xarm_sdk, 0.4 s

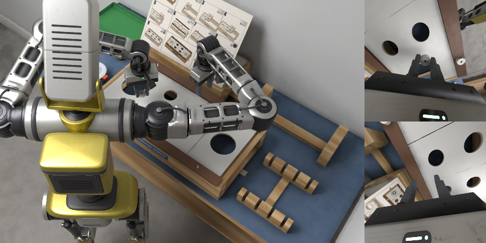R 328 -375 1033, 0 0 -100, -69 73 0, 45. L 317 -151 1017, 0 1 -100, -24 97 1, 25. Base. Camera -663 -250 2208, 58 -3 -81, -1 -100 3
right.set_servo_cartesian([328.1, -374.6, 1032.9, -179.8, -0.1, -136.7])
right.set_gripper_position(349)
left.set_servo_cartesian([316.8, -150.8, 1016.6, 179.6, 0.3, -165.9])
left.set_gripper_position(192)
base.move(0.0, 0.0, 0.0)

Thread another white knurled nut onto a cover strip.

right.set_servo_cartesian([328.4, -374.4, 1033.0, -179.8, -0.1, -136.7])
left.set_servo_cartesian([316.6, -152.0, 1017.5, 180.0, 0.0, -165.6])
left.set_gripper_position(75)
